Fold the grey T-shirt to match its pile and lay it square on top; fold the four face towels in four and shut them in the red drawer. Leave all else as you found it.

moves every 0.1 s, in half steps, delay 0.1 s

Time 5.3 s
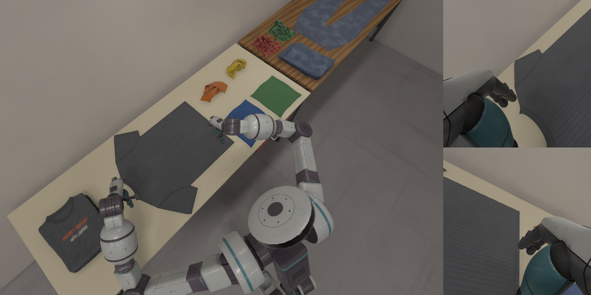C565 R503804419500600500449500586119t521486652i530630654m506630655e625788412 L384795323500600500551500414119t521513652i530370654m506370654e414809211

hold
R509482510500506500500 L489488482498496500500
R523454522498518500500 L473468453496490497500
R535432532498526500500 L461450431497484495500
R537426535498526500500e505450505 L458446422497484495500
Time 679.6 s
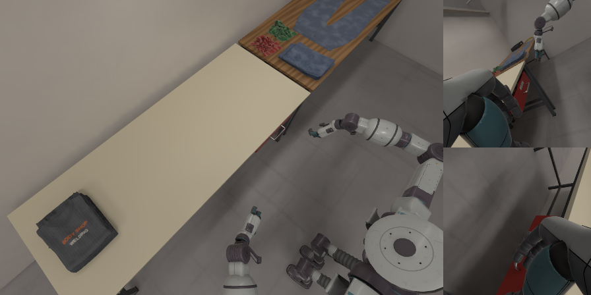C565 R678837447490574567421534450055t521520653i530596654m506596654e795770367 L551809292515593534462537415044t521475653i530410654m506410654e538765140

Rt500490500i500509500m500509500
Rm500506500
Rt500497500
hold
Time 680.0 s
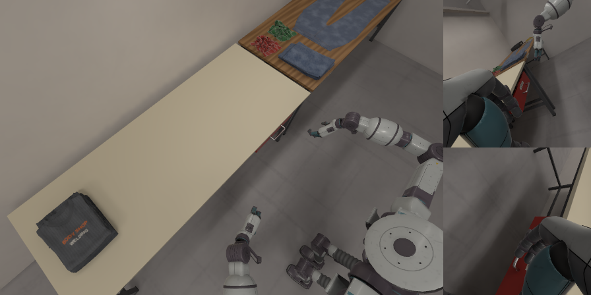C565 R678836447490574566421535450078t521509653i530607655m506607654e795770367 L551809292515593534462537415044t521475653i530410654m506410654e538765140

hold
hold
hold
hold
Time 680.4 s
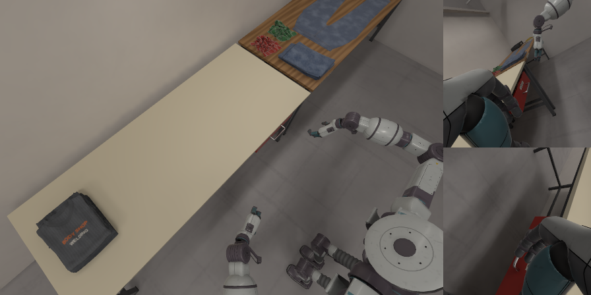C565 R678836447490574566421535450079t521508653i530608655m506608654e795770367 L551809292515593534462537415044t521475653i530410654m506410654e538765140

hold
hold
hold
hold
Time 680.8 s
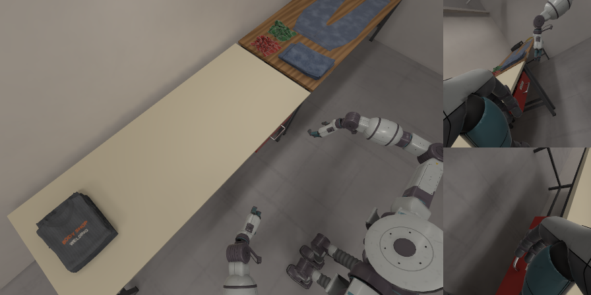C565 R678836447490574566421535450079t521508653i530608655m506608654e795770367 L551809292515593534462537415044t521475653i530410654m506410654e538765140

done
